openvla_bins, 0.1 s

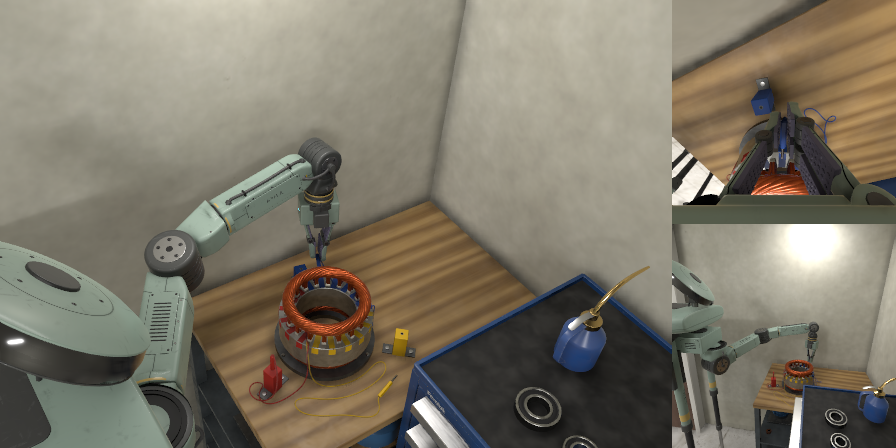R -43 59 1533, -4 78 62, 98 -8 16, 8. Base. Camera 1989, 5 -74 -67

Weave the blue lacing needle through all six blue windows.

128 129 127 128 128 128 0 128 128 128
